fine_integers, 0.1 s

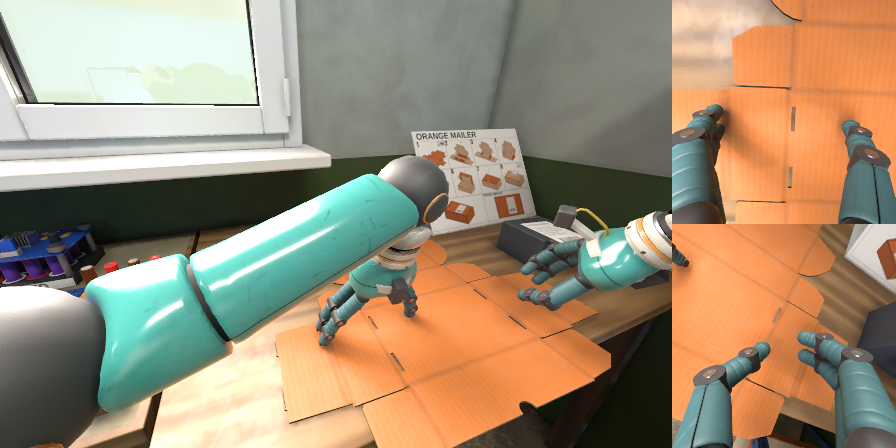R 584 -240 67, 54 33 -78, 79 -52 32, 30, tips 0 -24 145, 12 23 147, -12 23 147. L 513 14 18, 23 14 -96, 46 -89 -2, 126, tips 0 75 145, 12 -74 147, -12 -75 146. Base. Head 9 24. Camera 197 15 319, 90 15 -40, 16 -99 0
58363,-23957,6661,-25346,-15316,-10466,2990,0,-2392,14534,1151,2277,14687,-1151,2340,14698,51309,1440,1822,-29488,-7198,-3985,12610,0,7508,14549,1151,-7403,14656,-1152,-7536,14608,0,0,0,1634,4127

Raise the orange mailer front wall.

55467,-24368,6840,-24528,-17590,-10450,2987,0,-2368,14580,1151,2266,14692,-1152,2354,14719,51266,1535,1360,-29499,-7170,-3940,12610,0,7514,14544,1151,-7403,14656,-1151,-7348,14643,4,-21,0,1633,4127
